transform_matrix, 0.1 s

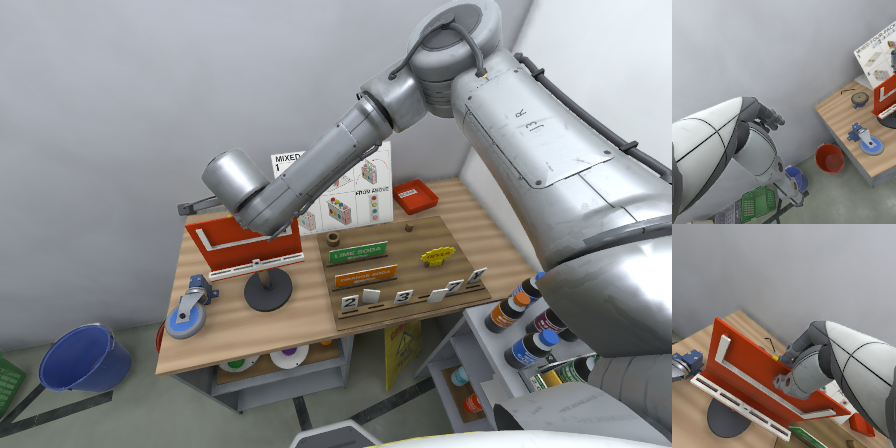R 595 104 1139, 2 3 -100, 99 12 3, 1, tips 17 39 134, 25 56 136, 5 56 135, -11 54 132. L 418 530 1415, 0 0 -100, -100 0 0, 104, tips 9 10 133, 25 -112 135, 7 -113 135, -11 -113 131. Base. Head -12 48. Camera 132 -12 1608, 65 -14 -75, -21 -98 0
right matrix: -0.120 0.993 0.024 0.595 0.992 0.119 0.033 0.104 0.030 0.027 -0.999 1.139; gripper: 0.001; thumb: 0.017 0.039 0.134; index: 0.025 0.056 0.136; middle: 0.005 0.056 0.135; ring: -0.011 0.054 0.132
left matrix: 0.000 -1.000 -0.001 0.418 -1.000 0.000 -0.001 0.530 0.001 0.001 -1.000 1.415; gripper: 0.104; thumb: 0.009 0.010 0.133; index: 0.025 -0.112 0.135; middle: 0.007 -0.113 0.135; ring: -0.011 -0.113 0.131
base: 0.000 0.000 0.000
head: -0.210 0.839

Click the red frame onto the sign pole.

right matrix: -0.116 0.993 0.022 0.596 0.993 0.115 0.033 0.103 0.030 0.025 -0.999 1.138; thumb: 0.017 0.040 0.134; index: 0.025 0.057 0.136; middle: 0.004 0.055 0.135
left matrix: 0.000 -1.000 -0.002 0.418 -1.000 0.000 -0.002 0.530 0.002 0.002 -1.000 1.414
